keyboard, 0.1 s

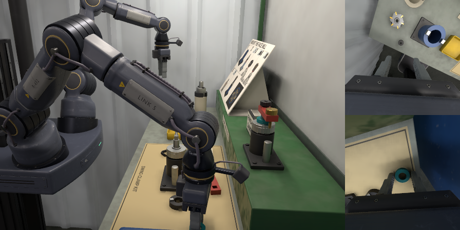R 55 427 518, 0 100 0, -24 0 -97, 41. L -48 235 1341, 0 100 0, 30 0 -95, 53. Base. Camera 442, 0 31 95, 100 0 0

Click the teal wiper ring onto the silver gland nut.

R> x41
